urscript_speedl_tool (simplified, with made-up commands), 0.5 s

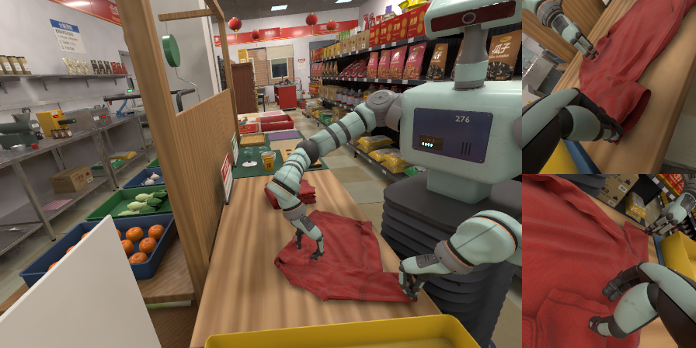R 82 475 570, -19 97 13, 79 23 -58, 33, tips 12 17 104, 17 62 105, 4 62 105. L 293 483 414, 0 100 -1, 92 -1 -39, 0, tips 10 -38 105, 18 -38 104, 2 -40 107. Base. Camera 1333, -4 37 93, 99 10 0

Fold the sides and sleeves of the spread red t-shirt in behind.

right: speedl(in_tool([0.000, 0.020, 0.017, 0.30, -0.01, -0.05]), a=5)
right: rq_move(150)
right: set_thumb([0.000, 0.000, 0.000])
right: set_index([0.000, 0.000, 0.000])
right: set_middle([0.000, 0.000, 0.000])
left: speedl(in_tool([0.000, 0.000, 0.000, 0.00, 0.00, 0.00]), a=5)
left: rq_move(255)
left: set_thumb([0.000, 0.000, 0.000])
left: set_index([0.000, 0.000, 0.000])
left: set_middle([0.000, 0.000, 0.000])
set_base([0.000, 0.000, 0.000])
